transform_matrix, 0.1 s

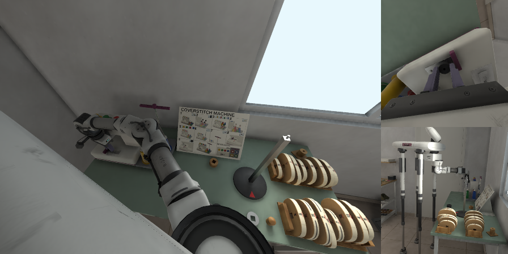R 393 663 858, 5 1 -100, -9 100 1, 26. Base. Head 29 46. Camera 241 39 1480, 61 33 -72, 48 -88 0
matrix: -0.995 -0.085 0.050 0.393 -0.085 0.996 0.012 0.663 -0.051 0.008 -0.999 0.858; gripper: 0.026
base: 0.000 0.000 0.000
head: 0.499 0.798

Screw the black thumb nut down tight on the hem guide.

matrix: -0.941 0.336 0.051 0.393 0.337 0.941 0.018 0.663 -0.042 0.034 -0.999 0.858; gripper: 0.022
